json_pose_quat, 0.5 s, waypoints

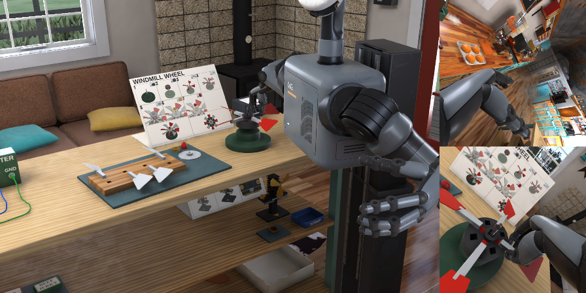R 19 -691 129, -2 -3 -100, 41 -91 2, 10, tips 17 32 123, 25 58 125, 6 59 125, -14 42 57. L 235 530 408, 89 -45 -1, -42 -84 34, 96, tips 17 13 122, 29 -106 123, 6 -107 125, -18 -107 121. Base. Camera 623 1163 772, -21 -90 -38, -97 24 -3
{"right": {"position": [0.019, -0.691, 0.129], "rotation": [0.015, 0.978, 0.209, -0.012], "gripper": 0.010, "thumb": [0.017, 0.032, 0.123], "index": [0.025, 0.058, 0.125], "middle": [0.006, 0.059, 0.125], "ring": [-0.014, 0.042, 0.057]}, "left": {"position": [0.235, 0.530, 0.408], "rotation": [0.279, 0.708, -0.043, 0.647], "gripper": 0.096, "thumb": [0.017, 0.013, 0.122], "index": [0.029, -0.106, 0.123], "middle": [0.006, -0.107, 0.125], "ring": [-0.018, -0.107, 0.121]}, "base": [0.000, 0.000, 0.000]}

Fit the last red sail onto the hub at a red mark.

{"right": {"position": [0.019, -0.691, 0.128], "rotation": [0.013, 0.978, 0.209, -0.012], "gripper": 0.018, "thumb": [0.017, 0.030, 0.123], "index": [0.025, 0.065, 0.125], "middle": [0.006, 0.063, 0.124], "ring": [-0.013, 0.042, 0.057]}}
